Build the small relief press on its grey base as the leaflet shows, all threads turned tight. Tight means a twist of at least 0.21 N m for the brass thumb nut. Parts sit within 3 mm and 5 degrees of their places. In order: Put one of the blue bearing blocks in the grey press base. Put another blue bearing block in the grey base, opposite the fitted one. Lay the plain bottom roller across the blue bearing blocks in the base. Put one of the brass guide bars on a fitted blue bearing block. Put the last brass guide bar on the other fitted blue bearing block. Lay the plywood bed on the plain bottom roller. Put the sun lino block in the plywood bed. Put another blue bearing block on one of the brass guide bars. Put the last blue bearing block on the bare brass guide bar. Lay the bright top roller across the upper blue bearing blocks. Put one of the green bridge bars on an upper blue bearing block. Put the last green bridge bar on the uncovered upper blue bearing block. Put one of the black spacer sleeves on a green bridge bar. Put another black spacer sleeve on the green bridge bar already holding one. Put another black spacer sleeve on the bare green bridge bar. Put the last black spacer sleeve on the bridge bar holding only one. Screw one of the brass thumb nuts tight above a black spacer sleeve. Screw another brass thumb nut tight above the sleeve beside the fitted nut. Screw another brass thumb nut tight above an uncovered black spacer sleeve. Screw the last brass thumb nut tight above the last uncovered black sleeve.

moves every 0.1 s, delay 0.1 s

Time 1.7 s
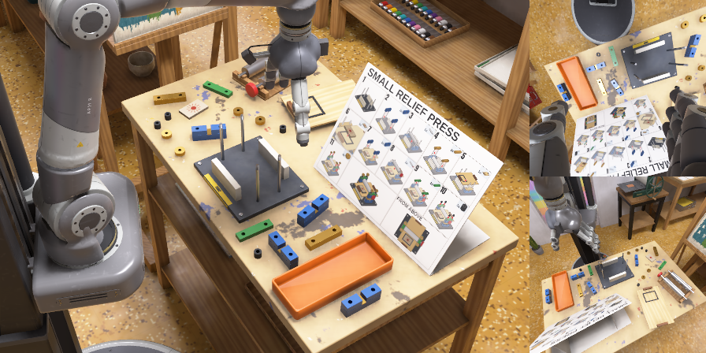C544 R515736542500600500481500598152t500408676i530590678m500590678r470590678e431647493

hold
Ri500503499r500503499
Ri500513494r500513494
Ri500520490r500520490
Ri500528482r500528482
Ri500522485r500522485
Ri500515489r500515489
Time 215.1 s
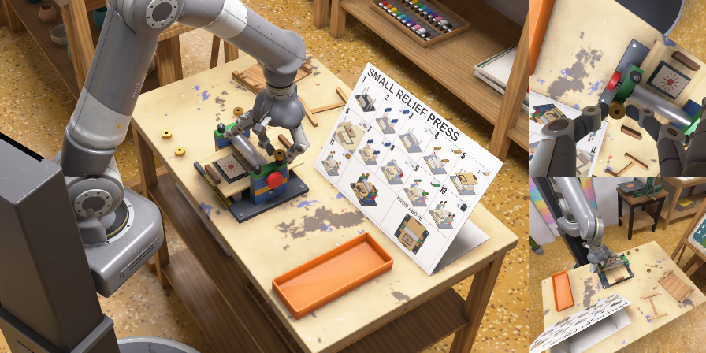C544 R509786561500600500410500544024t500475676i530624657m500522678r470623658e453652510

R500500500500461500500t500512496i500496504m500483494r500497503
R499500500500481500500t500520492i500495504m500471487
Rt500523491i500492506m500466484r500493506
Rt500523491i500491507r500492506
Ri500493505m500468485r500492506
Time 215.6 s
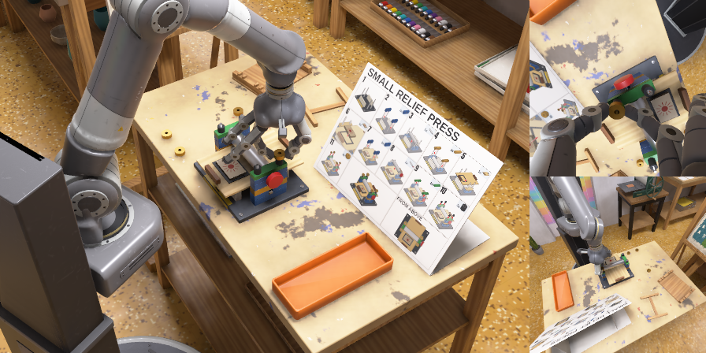C544 R508786561500600500400500499020t500476675i530613667m500519677r470617663e455653507

R500500500i500497502m500469485r500492506
R500500500500502500500i500499501r500492505
R500500501500519500500r500492505
R500500501500539500500r500492505
R500500501500548500500i500501499r500492505
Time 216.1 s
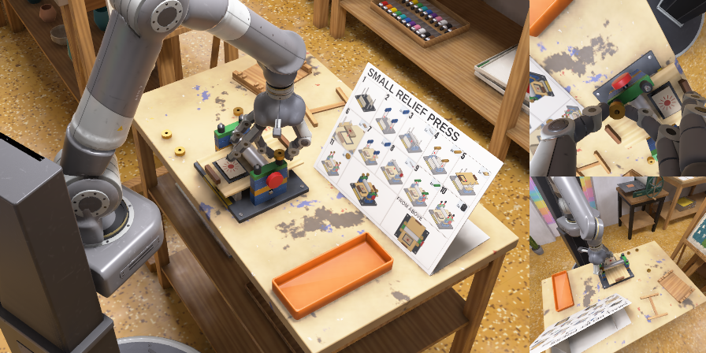C544 R508786561500600500405500530020t500476675i530608671m500519677r470606670e454652509

R500500501500550500500r500492504
R500500501500549500500r500493504
R500500501500549500500
R501500501500549500500r500496502
R501500501500549500500
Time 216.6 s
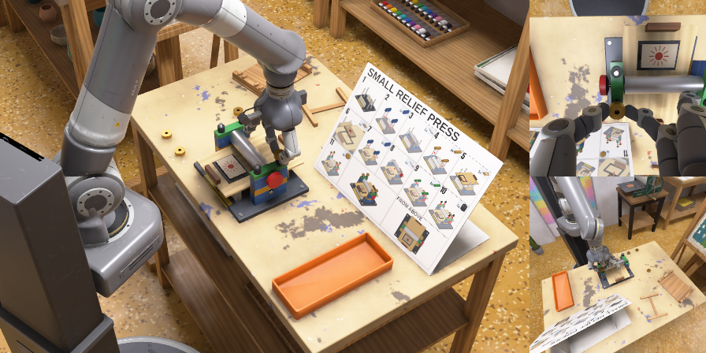C544 R509786562500600500470500596020t500476675i530603673m500519677r470597676e452652513

R501500501500550500500
R501500501500551500500
R501500500500552500500
R501500500500552500500
R501500500500551500500
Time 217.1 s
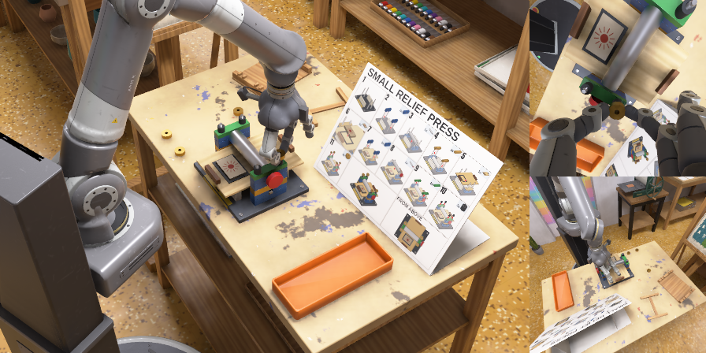C544 R509786562500600500565500576020t500476675i530603673m500519677r470595676e449652517

R501500500500551500500
R501500500500552500500
R501500500500552500500
R501500500500551500500
R501500499500551500500
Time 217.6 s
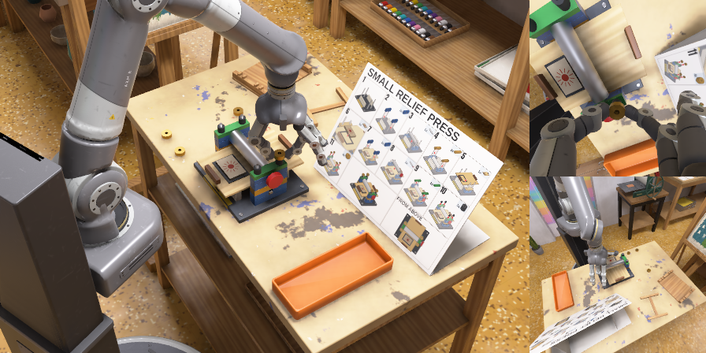C544 R509786561500600500599500486020t500476675i530603673m500519677r470595676e447652520

R500500499500547500500
R500500499500539500500
R500500500500533500500
R500500500500531500500
R500499499500531500500
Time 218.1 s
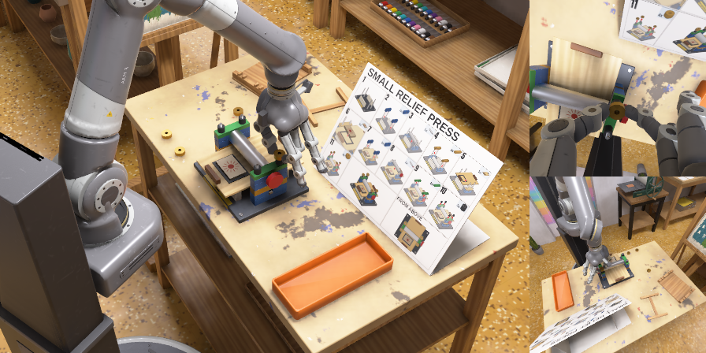C544 R509786561500600500567500426019t500476675i530603673m500519677r470595676e445652523

R500499499500531500500
R500500499500531500500
R500500499500532500500e498501502
R499500500500532500500
R499500500500532500500
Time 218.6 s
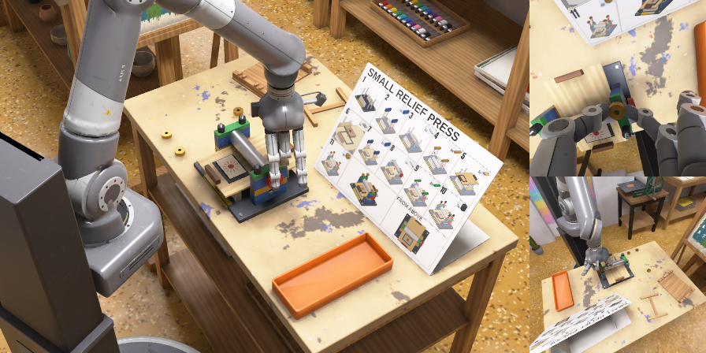C544 R509786561500600500507500400020t500476675i530603673m500519677r470595676e442653525

R499500500500532500500
R499500500500532500500
R500500500500532501500
R500500500500532501500
R500500500500527500500
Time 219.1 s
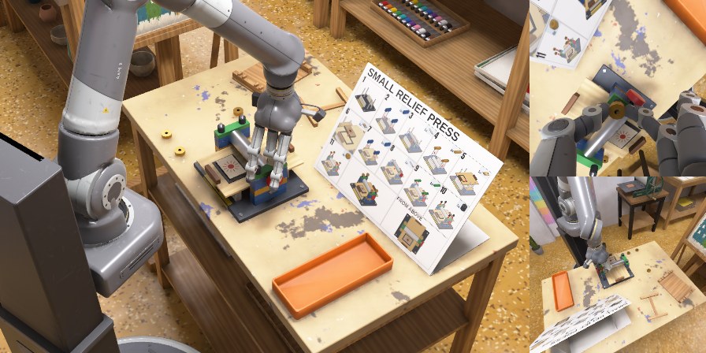C544 R509786561500600500454500411020t500476675i530603673m500520677r470595676e441653528

R500500500500519500500
R500500499500514500500
R502500498500512500500
R502500497500511500500
R502500497500510499500
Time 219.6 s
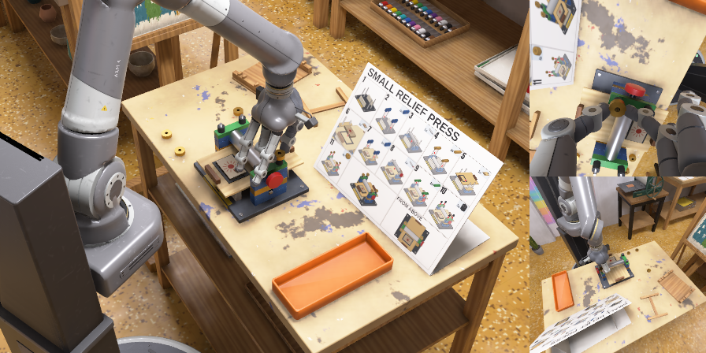C544 R508786562499600500427500431020t500476675i530603673m500519677r470595676e439654530

R502500497499508499500
hold
R502500496500501500500
hold
hold
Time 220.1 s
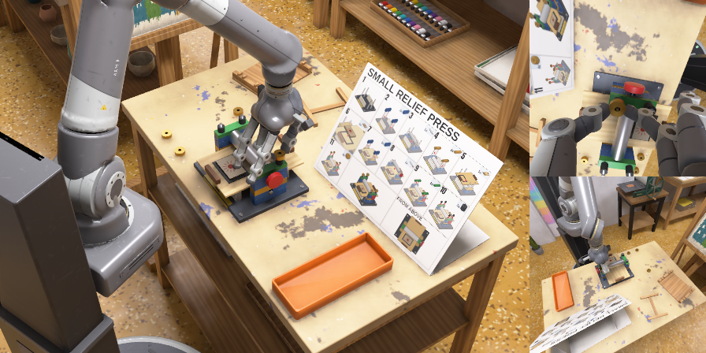C544 R508786562500600500423500436019t500476675i530603673m500519677r470595676e439654530

Rt500511496i500503498m500484494
R502501496t500499500i500501500m500499500
Rt500498500m500501500
Rt500498500m500503500
R501500498t500497500m500503500
R500497500t500495500i500506496m500507500r500509496
R497487502t500495500i500513491r500517491
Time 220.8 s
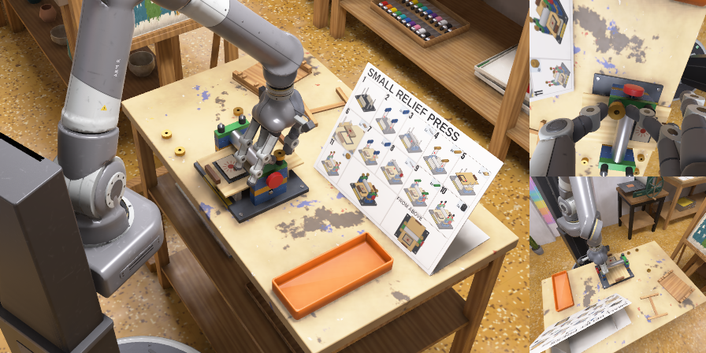C544 R509786561500600500422500437027t500472676i530604673m500523678r470595676e439653530

R492477505500496500500i500516488r500523486
R479477512500483500500t500499500i500512491m500503500r500519487
R468482519500469500500i500510492
R465488521499460500500i500506495r500507493
R468491519499456500500i500504496r500504496
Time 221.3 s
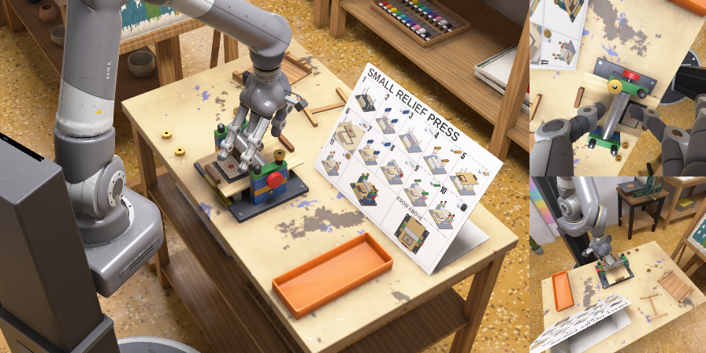C544 R498776567500600500448501414037t500469676i530622660m500529678r470621661e431649520

R469493518500455501500r500504496
R469493518500455501500i500503497r500503497
R469492519500455500500r500503497
R469492519500456500500i500505496r500503497
R469493518500456501500i500505496r500503497
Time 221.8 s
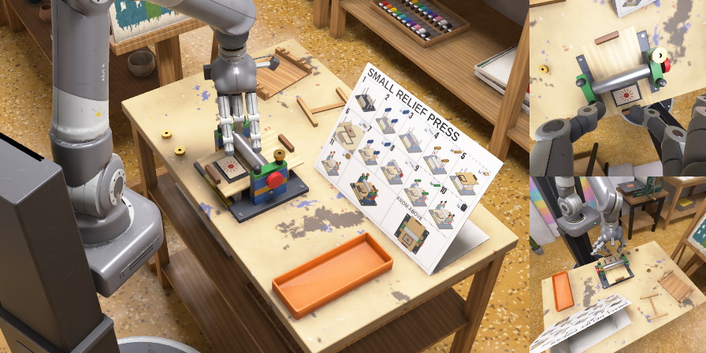C544 R480771578501600500534500406037t500469676i530621660m500529678r470619662e426647515

R469494518500455501500r500506494
R468496519500455501500i500501499
R468498519500456501500i500501499
R469501519500456501500
R469505519500455500500
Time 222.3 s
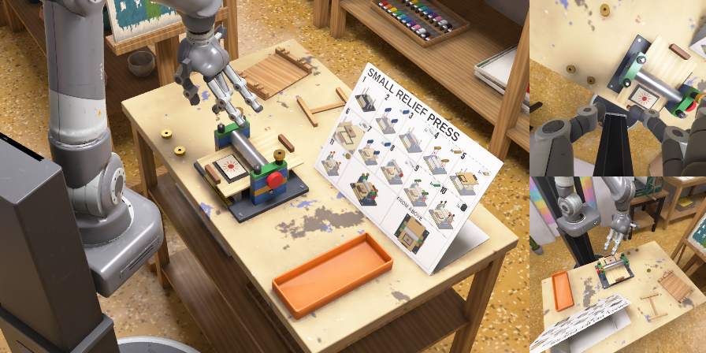C544 R462769588500600500594500466037t500469676i530624658m500529678r470619662e424647515

R470511518501455500500
R472519516501457501500
R477534513500466501500
R483547510500477500500
R490555506500488500500
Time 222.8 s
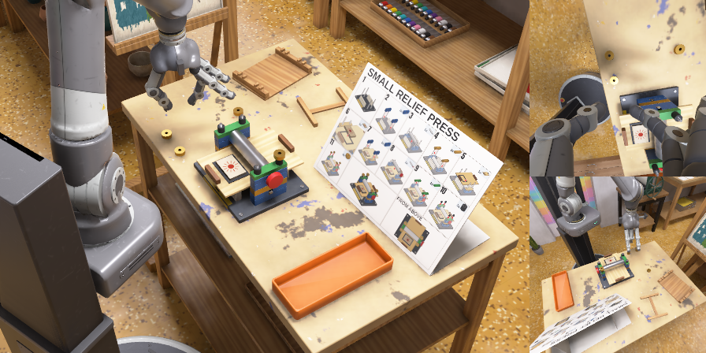C544 R447781597500600500591500541037t500469676i530624658m500529678r470619662e425650527

R497555501
R501545499
R501531499
R501516499
hold
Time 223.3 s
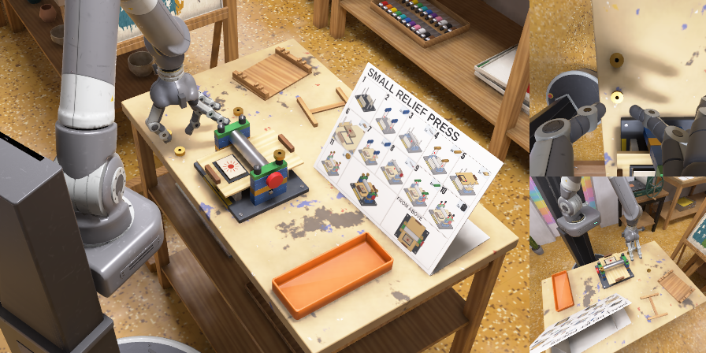C544 R446805598500600499588500547037t500469676i530623658m500529678r470619662e428657542

hold
hold
R500501500501496500500
R500503500500492500500
R500504499500489500500
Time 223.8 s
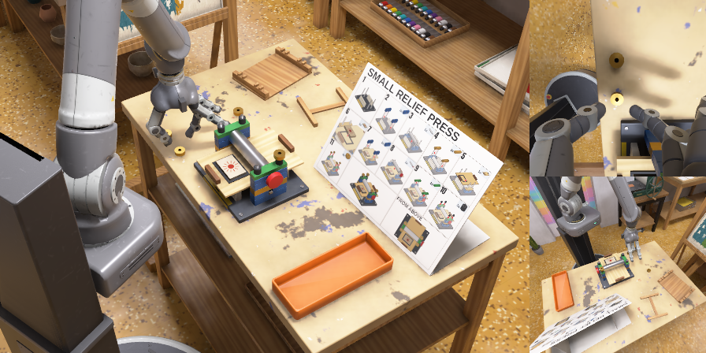C544 R446806598500600500587500549037t500469676i530624658m500529678r470619662e428657542

R500505500500487500500
R500507500500485500500
R500509501500485500500
R500514500500488500500
R500517499500492500500
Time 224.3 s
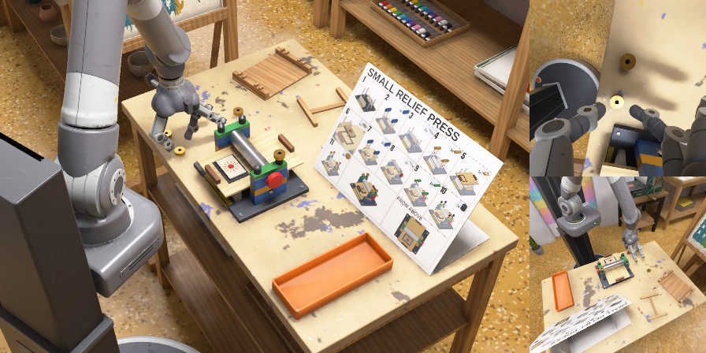C544 R446810599500600500570500571037t500469676i530624658m500529678r470619662e432660545

R500516500500496500500
R500512500t500504500i500501499m500496500
R500507500t500512500m500489500
Rt500503499m500496499r500505495
Rt500502500m500498500r500506495
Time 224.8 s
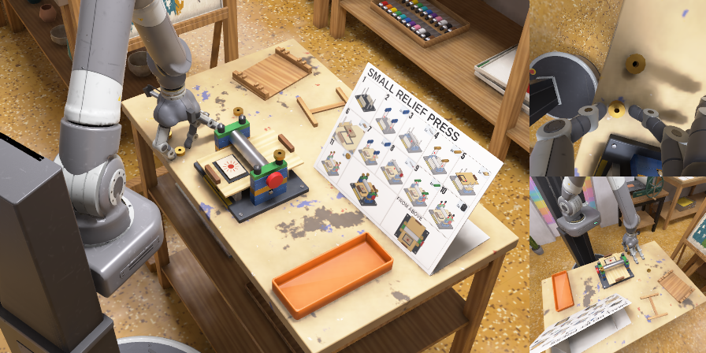C544 R446817598500600500566500575026t500474676i530623659m500523678r470619662e433663549

Rt500501499m500498499
Rt500506499i500500499m500492498r500503497
R500500500t500510497i500496503m500486496r500497503
R500498500t500510497i500492506m500485495r500492507
R501488500i500493506r500492506
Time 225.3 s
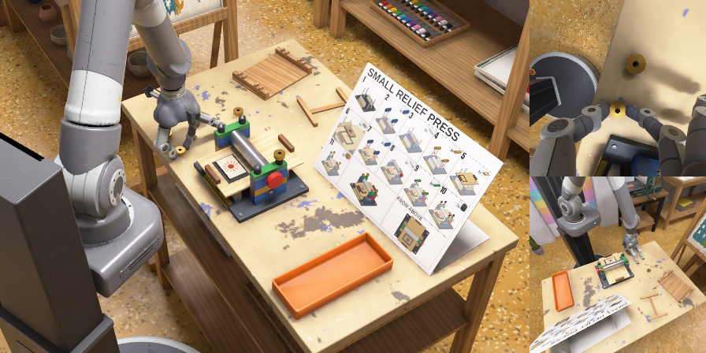C544 R446817598500600500566500575022t500476675i530617664m500521677r470621660e433663549

R502475498500498500500i500495503r500492506
R508464492500493500500i500498501m500487496r500492506
R515458486500485500500i500498502r500492505
R520462482500475501500i500493504r500492505
R522470480499466500500i500494504r500496503
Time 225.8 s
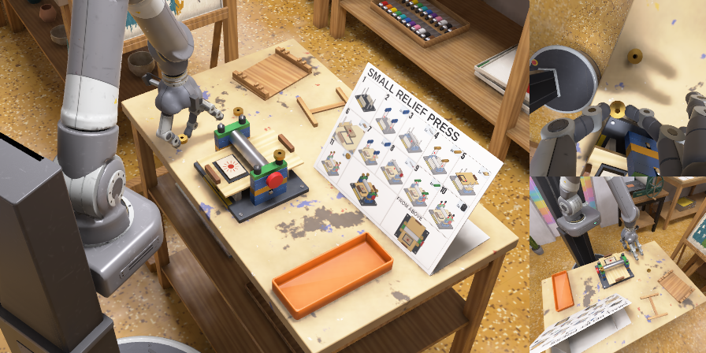C544 R450800594500600501552499585022t500476675i530610669m500521677r470608670e433653532

R523476480499463500500i500499501r500494503
R524479479499463500500r500496502
R525481478499464500500r500501499
R525483478499465500500
R525484479499466500500
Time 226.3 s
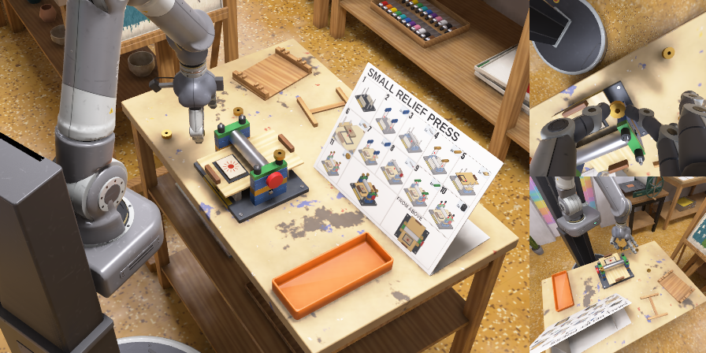C544 R462788583500600501491499600021t500476675i530605672m500521677r470598676e433649519

R525485478499466500500
R525486478500466500500
R525487477500465499500
R525488477499465499500
R526489477499466500500
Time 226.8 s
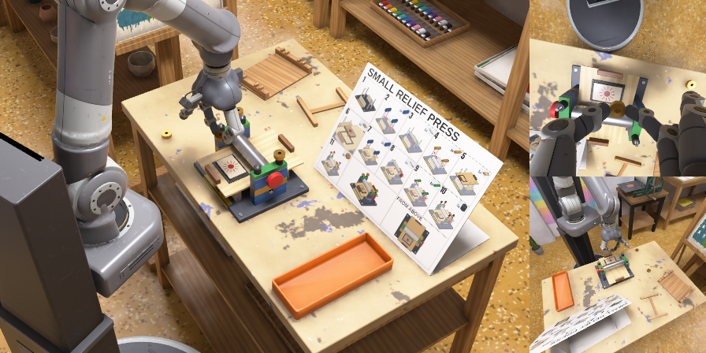C544 R477779570500600501426499567021t500476675i530606672m500521677r470603674e431646508

R527491477499466500500
R528494476500466499500
R529499474500467499500
R525507477499474500500
R516515486499485500500
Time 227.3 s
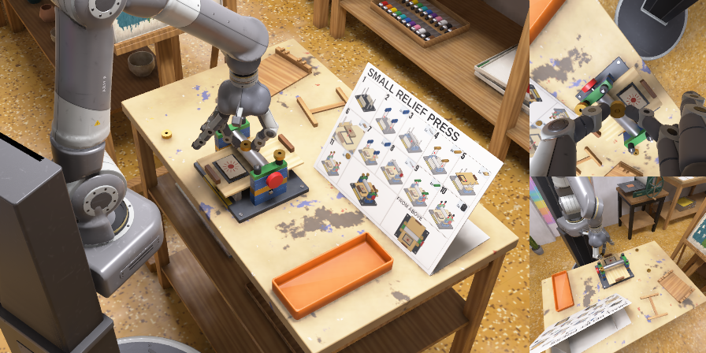C544 R493776556500600501400500509021t500476675i530606672m500521677r470603674e434646506

R507515494500494499500
hold
hold
hold
hold
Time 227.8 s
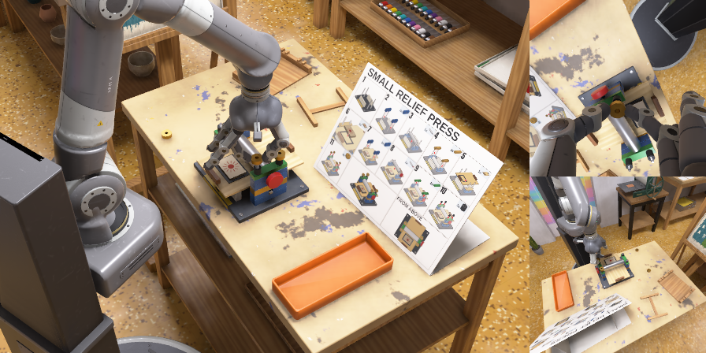C544 R496781553500600500400500500021t500476675i530606672m500521677r470603674e437647507

R501504501500500501500
R501508501
R501509500
R500506500501501500500
R500503500501506500500
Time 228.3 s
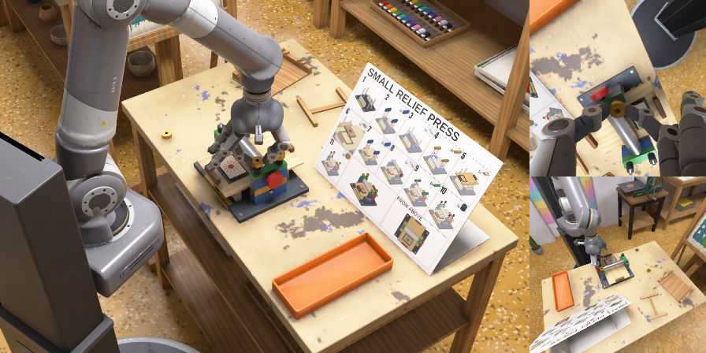C544 R496784554499600500400499501021t500476675i530606672m500521677r470603674e439648508

R500502500500513500500
R500502500500528500500
R500501500500542500500
R500501501500548500500
R500502501500549500500
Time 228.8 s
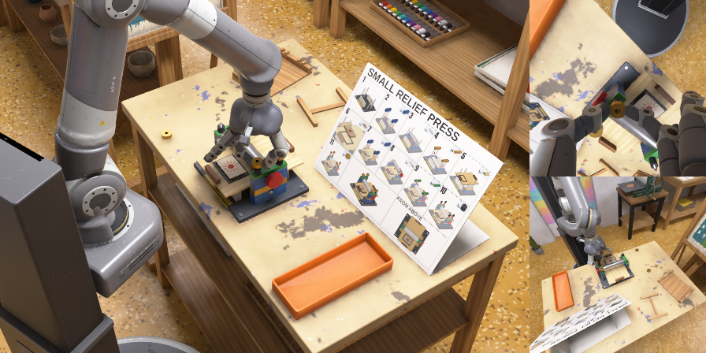C544 R496784553500600501409499541021t500476675i530606672m500521677r470603674e439648509

R500501500500549500500
R500501501500548501500
R500501501500547501500
R501501500500547500500
R500501500500547500500
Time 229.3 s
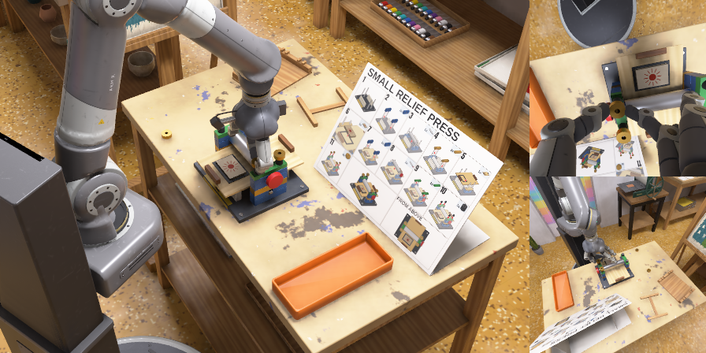C544 R496784554500600501478499598021t500476675i530606672m500520677r470603674e438648510

R500501501500547500500
R501501500500547500500
R501501500500548500500
R500501501500549500500
R500501500500549500500
